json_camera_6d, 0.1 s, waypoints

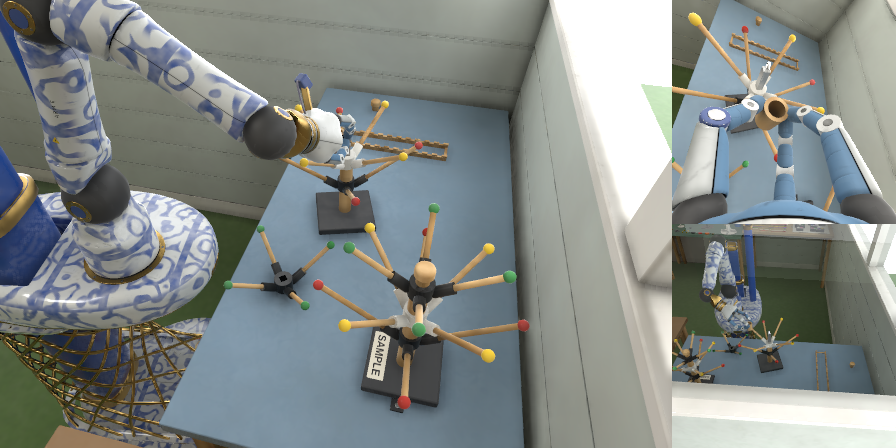R 11 -163 872, 41 -15 90, 87 36 -34, 19, tips 0 -32 149, 7 7 147, -8 7 147. Base. Camera 819, 1 -70 -71
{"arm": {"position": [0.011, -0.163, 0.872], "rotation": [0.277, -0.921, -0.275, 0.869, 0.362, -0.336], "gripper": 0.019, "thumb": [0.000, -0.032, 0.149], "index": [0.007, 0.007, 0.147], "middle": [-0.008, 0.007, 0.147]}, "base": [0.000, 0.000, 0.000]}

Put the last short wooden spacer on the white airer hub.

{"arm": {"position": [0.025, -0.211, 0.908], "rotation": [0.227, -0.929, -0.294, 0.898, 0.316, -0.306], "gripper": 0.005, "thumb": [0.000, -0.015, 0.144], "index": [0.002, -0.004, 0.142], "middle": [-0.005, -0.003, 0.143]}, "base": [0.000, -0.001, 0.000]}
